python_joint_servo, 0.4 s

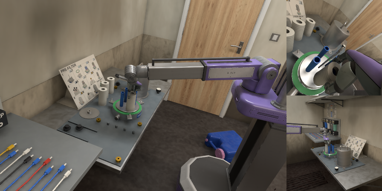R joints -15 81 288 -33 -96 113, 784 93 887, -1 2 -100, -12 -99 -2, 66, tips 15 7 122, 24 88 123, 6 89 123, -9 31 77, -19 32 70. Torso joints 706. Base. Camera 532 1252 1555, 13 -86 -49, -96 -22 14
arm.servo_j([-0.265, 1.421, 0.288, -0.572, -1.674, 1.966])
arm.gripper.move(0.066)
arm.move_thumb(0.015, 0.007, 0.122)
arm.move_index(0.024, 0.088, 0.123)
arm.move_middle(0.006, 0.089, 0.123)
arm.move_ring(-0.009, 0.031, 0.077)
arm.move_little(-0.019, 0.032, 0.070)
torso.move(0.706)
base.move(0.000, 0.000, 0.000)

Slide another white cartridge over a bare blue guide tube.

arm.servo_j([-0.263, 1.504, 0.279, -0.577, -1.749, 1.926])
arm.gripper.move(0.067)
arm.move_middle(0.006, 0.088, 0.123)
arm.move_little(-0.018, 0.032, 0.071)
